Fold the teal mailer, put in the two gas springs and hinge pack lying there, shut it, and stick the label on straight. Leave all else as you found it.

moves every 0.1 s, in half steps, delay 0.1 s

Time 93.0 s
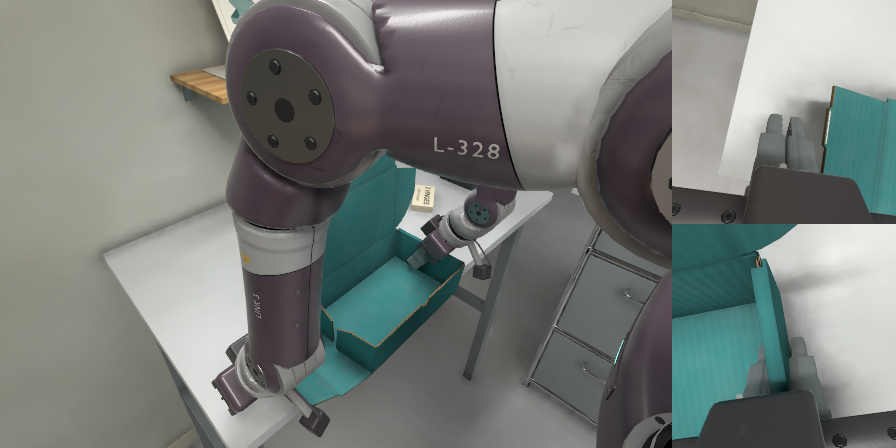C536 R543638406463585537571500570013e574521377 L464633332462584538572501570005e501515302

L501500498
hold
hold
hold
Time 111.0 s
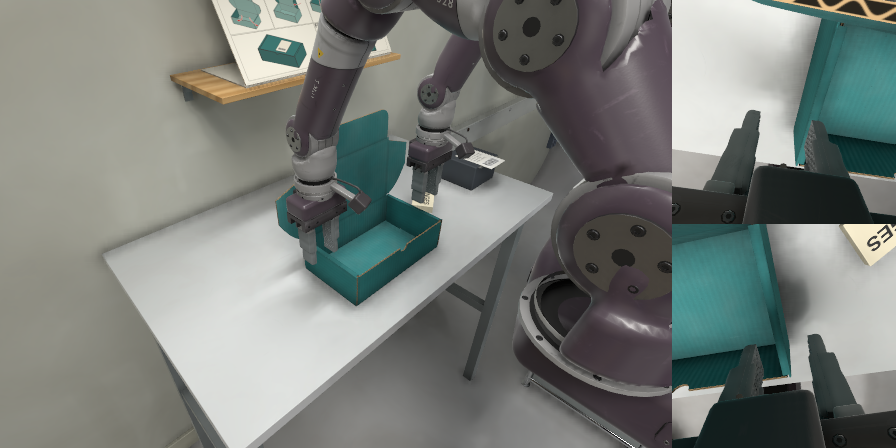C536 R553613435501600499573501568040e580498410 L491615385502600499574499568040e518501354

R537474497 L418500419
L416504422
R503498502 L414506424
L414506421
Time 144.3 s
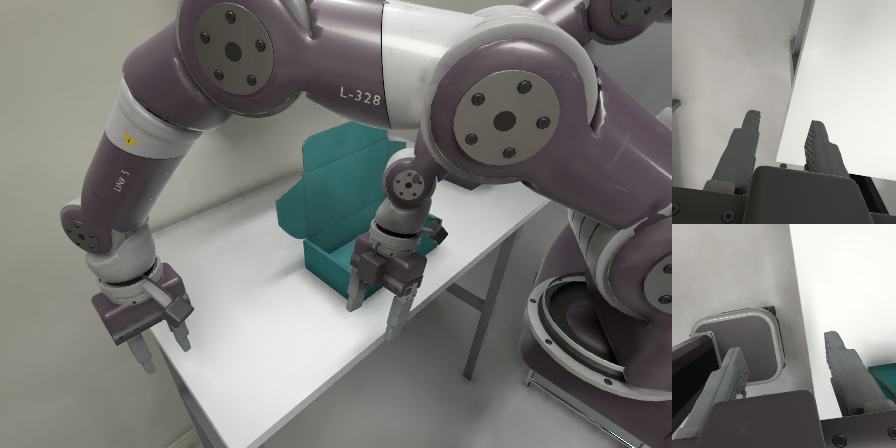C536 R515616352482597484434500575064e572509364 L441617336501600499575500566043e490511323

R533462608501528498500 L539466565506532502500
R535462612503528500497 L540466567507532500503
R534462609503528500500 L537468564507530500500
R531462607502528497497 L537468562507530500500
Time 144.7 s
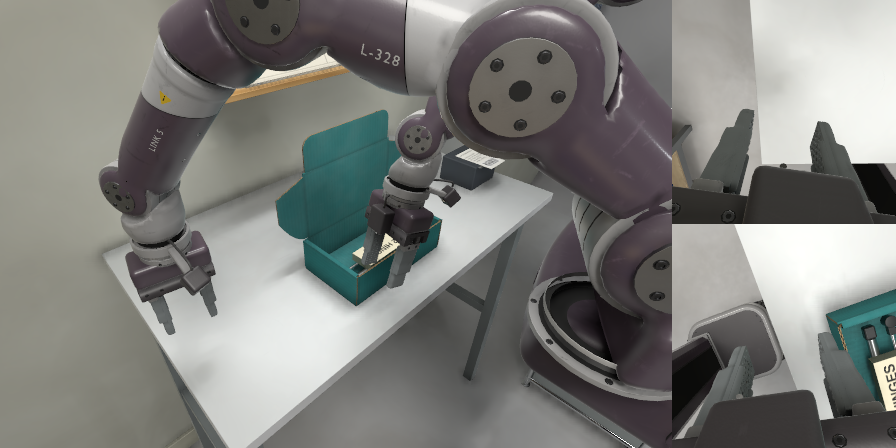C536 R520609372479597488448500585057e577502372 L448611348501600503587498550050e494506328

R531464607502528497500 L537468562507530500500
R531464607504526498500 L538468563507530500500
R533462608503520500500 L540468564507532500500
R533460608501514498500 L538468563507532500500
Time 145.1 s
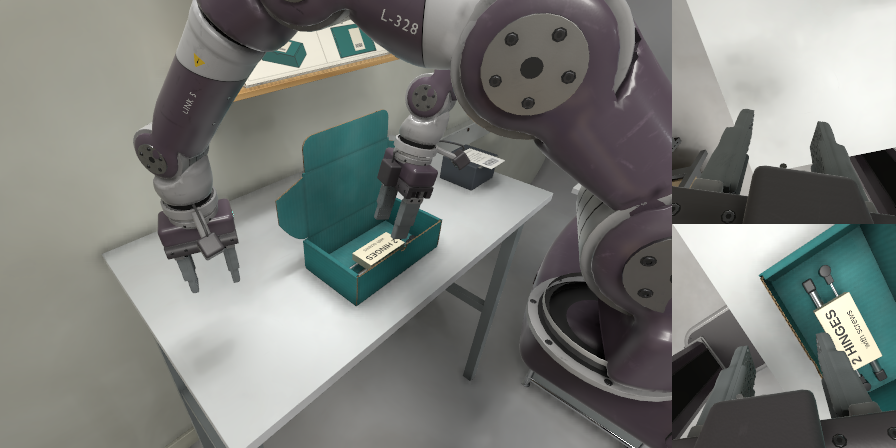C536 R526602394479597493465499594054e583496382 L455605361501600508596497529050e500501333

R533462608501508498500 L537468562507530500500
R533462608503504500497 L538468563507530500500
R531462607503502500497 L538468563506532502500
R532462605 L538468563506532502500
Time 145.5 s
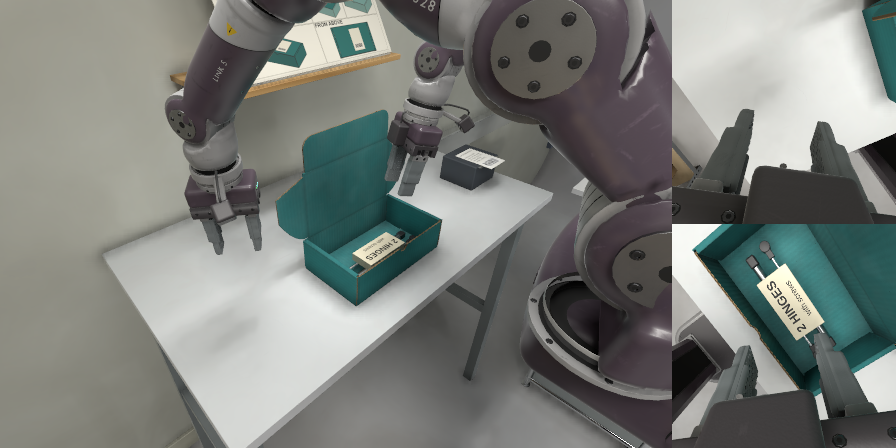C536 R532594416479598494470499595051e589493391 L462599374503599512600497507050e505497338

R532462605 L538468563507530500500
R533462608 L537468564507530500500
R531462607 L537468562507530500500
R528466607 L537468562507532500500
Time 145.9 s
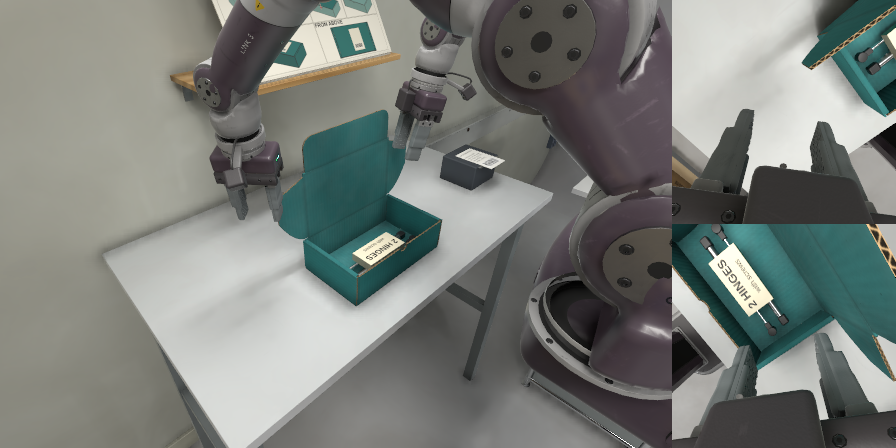C536 R539587438479598494470499595051e593493400 L470592388504599515599498484050e511495343

R521486607502500501500 L538470560507532500500
R512506598e489530566 L535472558507528500500e509504514
R505510561e489520546 L523482537504518501500e511504513
R503506522e493510520 Le504502505
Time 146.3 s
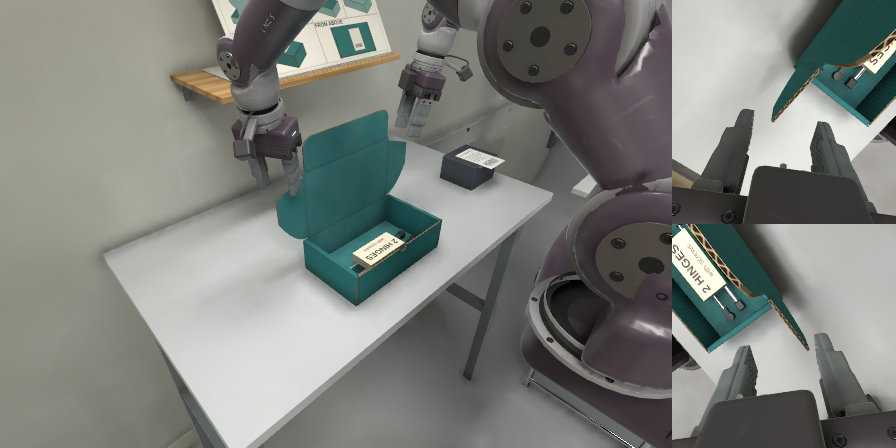C536 R542585460479598494470500595051e593498414 L477586401508598518593500463050e515494348

Re499504502 L502496497
hold
R501496496
hold
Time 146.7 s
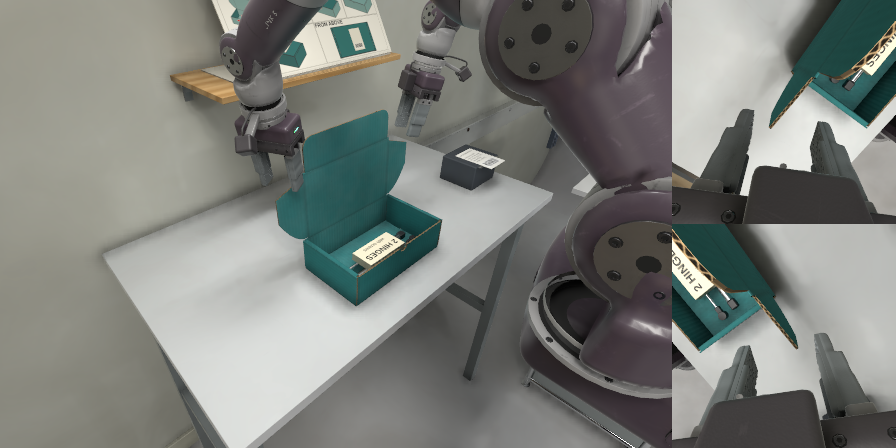C536 R542585459479598495470499595051e593498414 L477586400508598519593500462050e516494348

R498512499 L503512502
R495534494 L508536503
R491552489498502499500 L510554503
R492556487 L512558501500502497500
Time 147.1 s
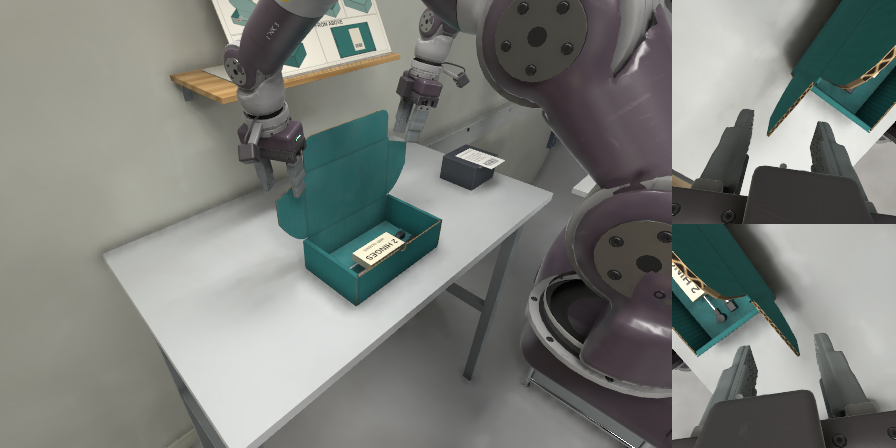C536 R541590459479598494470499595051e592499415 L478591401508598518593500462050e515496349

R497544488501502498496 L513544499500502497496
R503520485 L514520495
R507502483500500500496 L514502491502500501496
R510496483 L517496487
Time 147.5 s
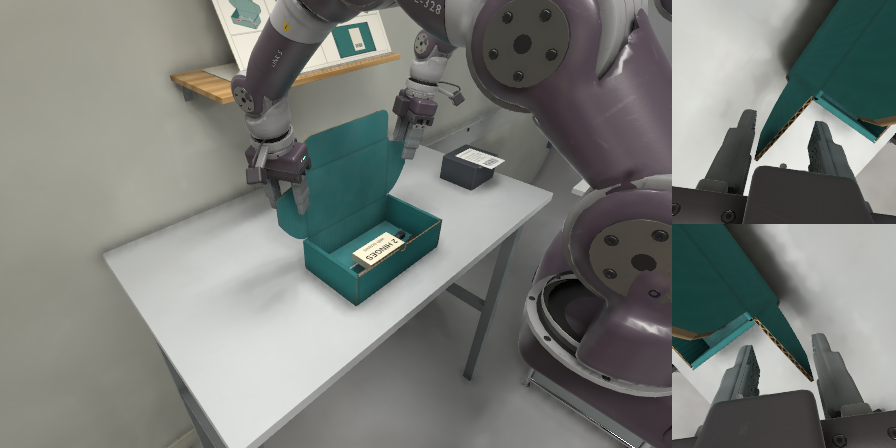C536 R541598457480598494471500596043e590503415 L480599401509598518592498461043e514500351

R509498487500500500496 L513496489500500500496
L506498495
R501498498500500500496 L501498498500500500496
hold
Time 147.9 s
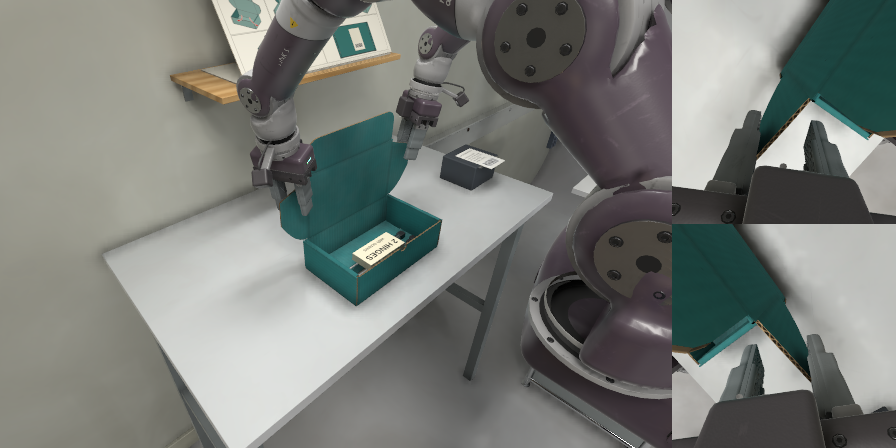C536 R542598455480598494471500596035e590502414 L482599400509598518592499461035e515498350

R501498498500500500496 L501498498500500500496
hold
R502498497500500500496 L503498500500500500496
hold
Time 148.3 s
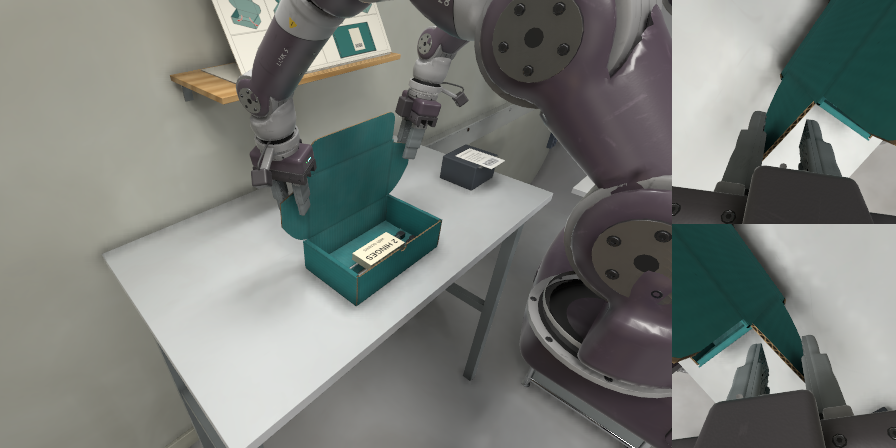C536 R542598455480598494471500596027e590502414 L482599400509598518592499461027e515498350

R501498498502500501496 L501498498500500500496
hold
R501498498500500500496 L502498497500500500496
hold
